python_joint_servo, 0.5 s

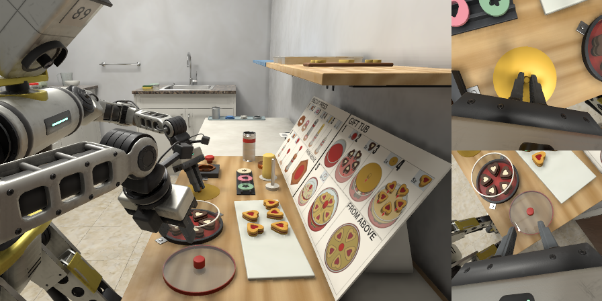R joints 92 74 -91 132 -86 60 -6, 367 -175 120, 23 45 -86, 89 -45 0, 45. L joints 33 74 -46 126 -113 65 14, 397 256 19, 35 -24 -91, -57 -82 0, 13. Torso joints 339. Base. Camera 424 -673 424, 6 95 -29, 100 -7 0
right.servo_j([1.614, 1.292, -1.587, 2.306, -1.493, 1.056, -0.097])
right.gripper.move(0.045)
left.servo_j([0.579, 1.284, -0.797, 2.207, -1.980, 1.134, 0.238])
left.gripper.move(0.013)
torso.move(0.339)
base.move(0.000, 0.000, 0.000)

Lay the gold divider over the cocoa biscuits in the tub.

left.servo_j([0.700, 1.196, -0.760, 2.285, -1.952, 1.328, 0.353])
left.gripper.move(0.009)
